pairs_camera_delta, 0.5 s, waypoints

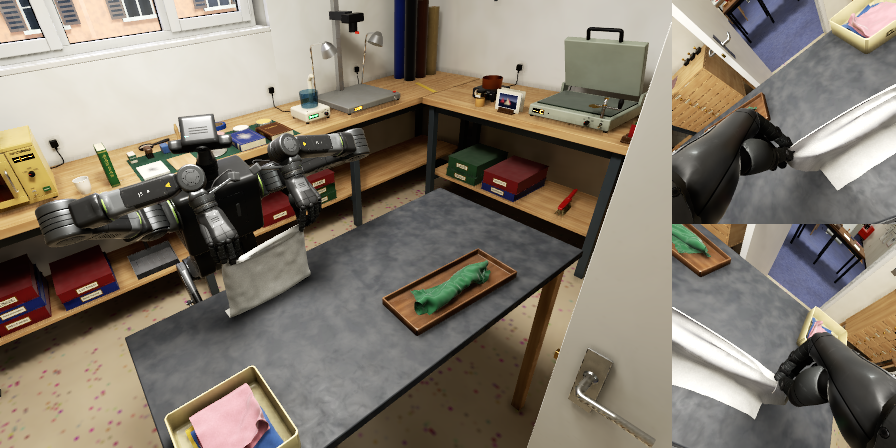R -271 84 1056, 7 78 62, 60 46 -66, 0, tips 11 48 121, 19 52 125, 3 57 127, -13 47 122, -27 49 110. L -99 1 1158, -1 82 57, -60 -46 65, 0, tips 17 -49 124, 24 -57 127, 4 -43 123, -12 -47 122, -28 -49 109. Base. Camera 823, -8 -84 -54

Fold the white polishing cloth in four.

R: position x=+23 y=+44 z=-7 rotation rx=+3.2 ry=-1.6 rz=+1.9 thumb thumb_x=+8 thumb_y=+24 thumb_z=-13 index index_x=+1 index_y=-17 index_z=-8 middle middle_x=+2 middle_y=-14 middle_z=-7 ring ring_x=+0 ring_y=+0 ring_z=+0 little little_x=+0 little_y=+0 little_z=+0 | L: position x=+25 y=+44 z=-6 rotation rx=+3.3 ry=-1.4 rz=+1.9 grip=+1 thumb thumb_x=+3 thumb_y=-34 thumb_z=-19 index index_x=-5 index_y=+25 index_z=-11 middle middle_x=+1 middle_y=+4 middle_z=-3 little little_x=+0 little_y=+0 little_z=+0 | base forward=+0 left=+0 turn_left=+0.0
